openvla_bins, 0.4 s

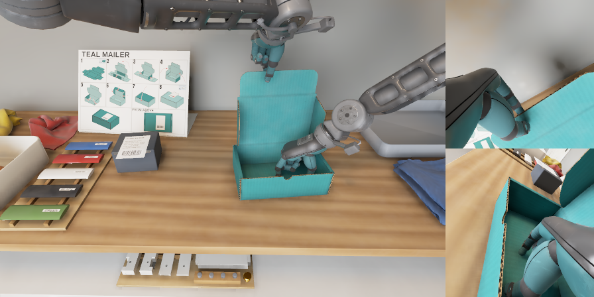R 191 83 690, 1 83 55, -96 -15 23, 32, tips 15 14 124, 15 79 125, 6 43 75, -10 41 66. L 110 -187 631, 0 66 75, 8 75 -66, 3, tips 15 -33 124, 16 -60 126, 6 -44 74, -10 -40 66. Base. Camera 471, -1 -83 -55

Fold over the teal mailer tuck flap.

128 128 128 128 128 128 114 128 128 128 128 128 128 128 128 128 128 128 128 128 128 128 128 128 128 0 127 123 128 128 134 127 128 128 128 128 128 128 128 128 128
